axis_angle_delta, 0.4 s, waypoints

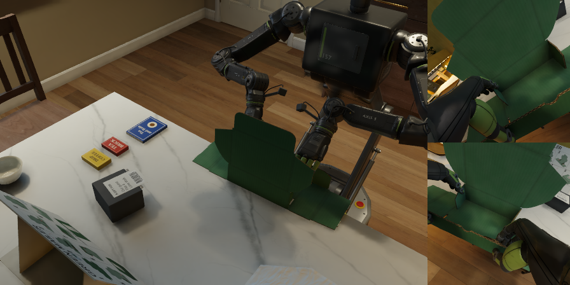R 439 -87 802, -6 34 -94, 100 8 -3, 9, tips 16 41 120, 20 64 125, 4 67 124, -12 66 122, -28 68 109. L 476 87 815, 24 -2 -97, -97 -5 -24, 96, tips 15 9 123, 21 -104 125, 4 -106 125, -12 -104 122, -28 -102 103. Base. Camera 1386 457 1713, -61 -48 -64, -62 78 1

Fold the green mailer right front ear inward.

right position: 0.1 0.0 -0.1; rotation: 0.64 -0.57 0.51 0.3; gripper: 8.4; thumb: -0.1 -4.4 0.5; index: 0.0 4.6 -0.3; middle: 0.0 3.3 0.2; ring: 0.0 3.2 0.1; little: -0.2 3.2 -0.4
left position: -0.4 0.4 -1.6; rotation: -0.08 0.99 0.07 3.8; gripper: 8.3; thumb: 0.1 -0.3 0.0; index: 0.0 0.0 0.0; middle: -0.1 2.1 0.4; ring: 0.0 0.0 0.0
base: 0.0 0.0 0.0
